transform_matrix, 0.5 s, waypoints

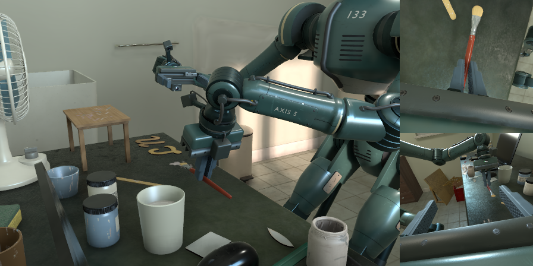R 476 -182 200, 0 99 -12, 100 1 8, 110. L 573 124 62, 3 -40 -91, -100 -6 0, 9. Camera 878 790 367, -39 -87 -28, -91 41 -2
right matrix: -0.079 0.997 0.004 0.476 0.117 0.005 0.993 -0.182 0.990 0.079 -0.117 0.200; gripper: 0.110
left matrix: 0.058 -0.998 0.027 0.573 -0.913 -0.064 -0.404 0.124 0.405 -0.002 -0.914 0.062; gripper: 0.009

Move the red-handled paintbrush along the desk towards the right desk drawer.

right matrix: -0.080 0.997 0.005 0.476 0.118 0.005 0.993 -0.182 0.990 0.080 -0.118 0.200
left matrix: 0.057 -0.998 0.023 0.552 -0.910 -0.062 -0.410 0.043 0.411 0.003 -0.912 0.042; gripper: 0.007
